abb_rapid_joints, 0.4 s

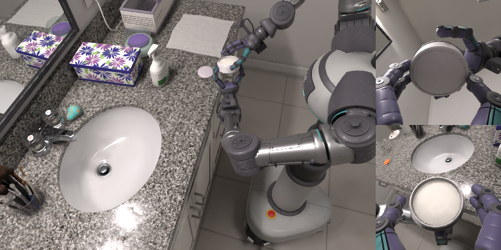R joints 160 16 40 130 40 18 49, 337 3 243, 66 52 -55, 44 -85 -28, 70, tips 0 -41 96, 8 40 97, -8 40 97. L joints 69 18 72 85 -105 100 79, 337 9 223, 14 -23 96, -89 -45 2, 53, tips 0 33 96, 8 -31 97, -8 -31 97. Torso joints 328. Camera 240 588 803, 21 -52 -83, -95 -29 -6
T_ROB_R: MoveAbsJ [160.3,16.4,40.1,130.0,40.0,18.2,48.7], vmax, fine, tool0;
T_ROB_R: g_MoveTo 70.1;
T_ROB_R: Set_thumb [0.0,-41.4,96.0];
T_ROB_R: Set_index [7.6,40.3,96.6];
T_ROB_R: Set_middle [-7.6,39.6,97.0];
T_ROB_L: MoveAbsJ [69.2,17.7,72.1,85.2,-105.1,99.5,79.4], vmax, fine, tool0;
T_ROB_L: g_MoveTo 52.9;
T_ROB_L: Set_thumb [0.0,33.2,95.8];
T_ROB_L: Set_index [7.6,-31.5,96.6];
T_ROB_L: Set_middle [-7.6,-30.6,96.7];
Set_torso [327.8];

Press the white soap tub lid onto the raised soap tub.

T_ROB_R: MoveAbsJ [169.6,14.6,34.9,127.3,53.2,8.0,38.8], vmax, fine, tool0;
T_ROB_R: g_MoveTo 70.5;
T_ROB_R: Set_thumb [0.0,-42.3,96.0];
T_ROB_R: Set_index [7.6,40.4,96.5];
T_ROB_R: Set_middle [-7.6,39.3,96.9];
T_ROB_L: MoveAbsJ [69.3,17.7,72.2,85.3,-105.0,99.4,79.3], vmax, fine, tool0;
T_ROB_L: g_MoveTo 37.9;
T_ROB_L: Set_thumb [0.0,-3.1,84.0];
T_ROB_L: Set_index [7.6,-0.6,88.7];
T_ROB_L: Set_middle [-7.6,0.0,88.7];
